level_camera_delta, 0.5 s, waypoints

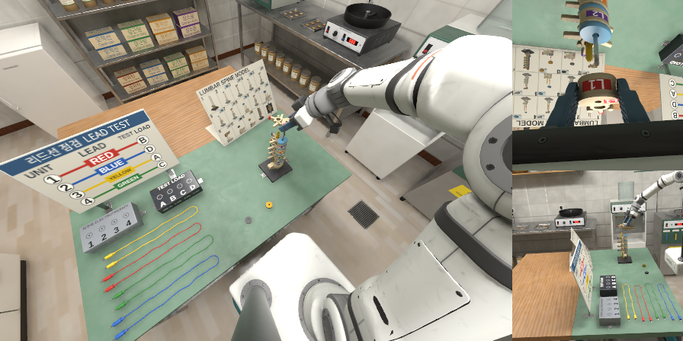R 106 437 447, -50 81 31, -52 0 -85, 43. Base. Head 52 60. Camera 754, 0 86 51, 100 0 0

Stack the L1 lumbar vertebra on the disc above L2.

R500507499501540500490 B500500500 E499500
